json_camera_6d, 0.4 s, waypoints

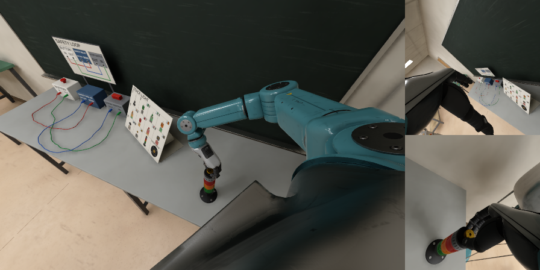R 32 140 651, 0 66 75, 62 59 -52, 19, tips 15 29 125, 24 62 125, 7 63 125. L -149 -267 33, -12 52 85, 60 72 -35, 96, tips 15 12 123, 21 -106 124, 4 -106 125. Base. Camera 827, 0 -66 -75
{"right": {"position": [0.032, 0.140, 0.651], "rotation": [0.784, -0.469, 0.407, 0.621, 0.591, -0.516], "gripper": 0.019, "thumb": [0.015, 0.029, 0.125], "index": [0.024, 0.062, 0.125], "middle": [0.007, 0.063, 0.125]}, "left": {"position": [-0.149, -0.267, 0.033], "rotation": [0.793, -0.464, 0.395, 0.597, 0.720, -0.353], "gripper": 0.096, "thumb": [0.015, 0.012, 0.123], "index": [0.021, -0.106, 0.124], "middle": [0.004, -0.106, 0.125]}, "base": [0.000, 0.000, 0.000]}

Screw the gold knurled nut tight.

{"right": {"position": [0.032, 0.140, 0.650], "rotation": [0.981, 0.148, -0.124, -0.193, 0.740, -0.645], "gripper": 0.003, "thumb": [0.016, 0.043, 0.121], "index": [0.023, 0.057, 0.124], "middle": [0.006, 0.055, 0.122]}, "left": {"position": [-0.149, -0.267, 0.032], "rotation": [0.792, -0.464, 0.396, 0.598, 0.719, -0.354], "gripper": 0.096, "thumb": [0.015, 0.012, 0.123], "index": [0.021, -0.106, 0.124], "middle": [0.004, -0.106, 0.125]}, "base": [0.000, 0.000, 0.000]}
